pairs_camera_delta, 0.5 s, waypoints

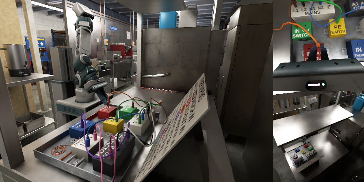R -146 54 721, 53 85 -1, -40 24 -88, 10. Base. Camera 356, 1 -96 -28

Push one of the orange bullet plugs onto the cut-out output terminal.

position x=+0 y=+9 z=+4 rotation rx=+0.1 ry=+0.0 rz=+0.0 grip=-10 | base forward=+0 left=+0 turn_left=+0.0
